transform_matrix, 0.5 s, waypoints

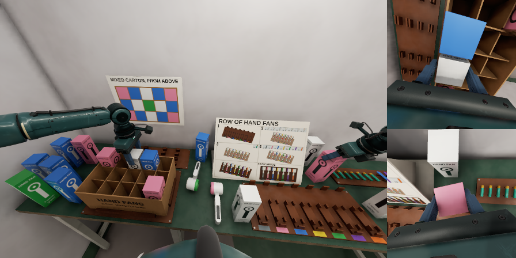R 554 -566 144, 40 10 -91, 24 -97 0, 55. L 476 292 154, 0 0 -100, -100 1 0, 64. Base. Head 5 36. Camera 117 7 577, 80 7 -59, 9 -100 0
right matrix: 0.884 0.243 0.398 0.554 0.222 -0.970 0.100 -0.566 0.411 0.000 -0.912 0.144; gripper: 0.055
left matrix: -0.008 -1.000 0.003 0.476 -1.000 0.008 -0.003 0.292 0.003 -0.003 -1.000 0.154; gripper: 0.064
base: 0.000 0.000 0.000
head: 0.087 0.630

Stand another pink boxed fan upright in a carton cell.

right matrix: 0.884 0.242 0.401 0.554 0.221 -0.970 0.100 -0.565 0.413 0.000 -0.911 0.223; gripper: 0.052
left matrix: -0.007 -1.000 0.003 0.476 -1.000 0.007 -0.003 0.292 0.003 -0.003 -1.000 0.162
